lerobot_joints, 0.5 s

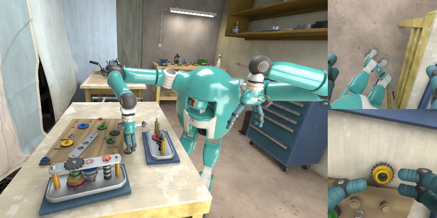R joints 103 74 -80 106 92 -78 6, 507 -237 26, 1 0 -100, 65 76 1, 40, tips 0 -29 129, 12 28 131, -12 28 131. L joints 114 89 -57 131 -62 100 26, 358 231 218, 0 0 -100, 69 -73 0, 126, tips 0 75 145, 12 -74 147, -12 -74 147. Torso joints 387. Base. Camera 1079 185 503, -85 -38 -36, -43 90 7
{"right_j1.pos": 102.7, "right_j2.pos": 73.6, "right_j3.pos": -80.3, "right_j4.pos": 106.1, "right_j5.pos": 91.6, "right_j6.pos": -77.8, "right_j7.pos": 6.5, "right_grip.pos": 32, "right_thumb_x.pos": 0.0, "right_thumb_y.pos": -29.2, "right_thumb_z.pos": 129.2, "right_index_x.pos": 11.5, "right_index_y.pos": 27.8, "right_index_z.pos": 130.7, "right_middle_x.pos": -11.5, "right_middle_y.pos": 28.0, "right_middle_z.pos": 130.7, "left_j1.pos": 114.5, "left_j2.pos": 89.1, "left_j3.pos": -56.7, "left_j4.pos": 130.9, "left_j5.pos": -62.4, "left_j6.pos": 99.8, "left_j7.pos": 26.2, "left_grip.pos": 100, "left_thumb_x.pos": 0.0, "left_thumb_y.pos": 75.1, "left_thumb_z.pos": 145.4, "left_index_x.pos": 11.5, "left_index_y.pos": -74.1, "left_index_z.pos": 146.5, "left_middle_x.pos": -11.5, "left_middle_y.pos": -74.1, "left_middle_z.pos": 146.5, "t1.pos": 387.0, "forward.pos": 0.0, "left.pos": 0.0, "turn_left.pos": 0.0}

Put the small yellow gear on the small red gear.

{"right_j1.pos": 100.6, "right_j2.pos": 72.4, "right_j3.pos": -80.9, "right_j4.pos": 105.5, "right_j5.pos": 89.6, "right_j6.pos": -75.9, "right_j7.pos": 6.8, "right_grip.pos": 32, "right_thumb_x.pos": 0.0, "right_thumb_y.pos": -29.2, "right_thumb_z.pos": 129.3, "right_index_x.pos": 11.5, "right_index_y.pos": 28.0, "right_index_z.pos": 130.7, "right_middle_x.pos": -11.5, "right_middle_y.pos": 27.2, "right_middle_z.pos": 130.5, "left_j1.pos": 114.5, "left_j2.pos": 89.1, "left_j3.pos": -56.7, "left_j4.pos": 131.0, "left_j5.pos": -62.3, "left_j6.pos": 99.8, "left_j7.pos": 26.2, "left_grip.pos": 100, "left_thumb_x.pos": 0.0, "left_thumb_y.pos": 75.1, "left_thumb_z.pos": 145.4, "left_index_x.pos": 11.5, "left_index_y.pos": -74.1, "left_index_z.pos": 146.5, "left_middle_x.pos": -11.5, "left_middle_y.pos": -74.1, "left_middle_z.pos": 146.5, "t1.pos": 387.0, "forward.pos": 0.0, "left.pos": 0.0, "turn_left.pos": 0.0}
